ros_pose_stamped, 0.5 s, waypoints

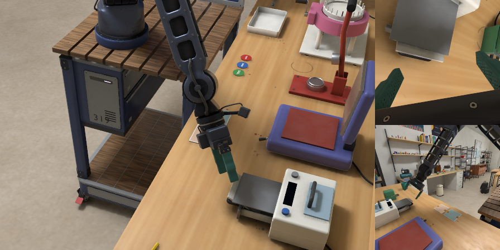R 748 502 101, 37 48 -79, 72 39 58, 110. Camera 1588 664 944, -74 -24 -63, -34 94 4
pose: {position: {x: 0.7476, y: 0.5020, z: 0.1009}, orientation: {x: 0.450, y: 0.833, z: 0.318, w: 0.052}}
gripper: {position: 0.1100}

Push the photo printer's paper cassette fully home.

pose: {position: {x: 0.7494, y: 0.4975, z: 0.1145}, orientation: {x: 0.316, y: 0.831, z: 0.456, w: 0.037}}
